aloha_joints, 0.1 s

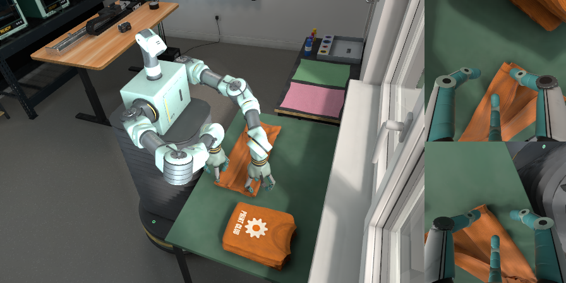R joints 101 35 -112 134 -120 86 133, 349 -142 37, 0 0 -100, -49 87 0, 60, tips 0 -38 147, 32 19 147, -33 19 147. L joints 96 -18 -114 46 -94 90 -87, 542 -146 37, 0 0 -100, -51 -86 0, 59, tips 0 38 146, 33 -19 146, -33 -19 147. Torso joints 248. Base. Camera 787 -958 1094, -35 64 -68, 91 40 -9
[1.672, -0.315, -1.997, 0.806, -1.639, 1.567, -1.520, 0.42, 0.000, 0.038, 0.146, 0.033, -0.019, 0.146, -0.033, -0.019, 0.147, 1.761, 0.619, -1.957, 2.343, -2.094, 1.507, 2.327, 0.42, 0.000, -0.038, 0.147, 0.032, 0.019, 0.147, -0.033, 0.019, 0.147, 0.248, 0.000, 0.000, 0.000]

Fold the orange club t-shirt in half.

[1.655, -0.306, -2.000, 0.830, -1.648, 1.543, -1.493, 0.42, 0.000, 0.038, 0.146, 0.033, -0.019, 0.146, -0.033, -0.019, 0.147, 1.737, 0.610, -1.972, 2.341, -2.126, 1.497, 2.346, 0.42, 0.000, -0.038, 0.146, 0.032, 0.019, 0.147, -0.033, 0.019, 0.147, 0.249, 0.000, 0.000, 0.000]
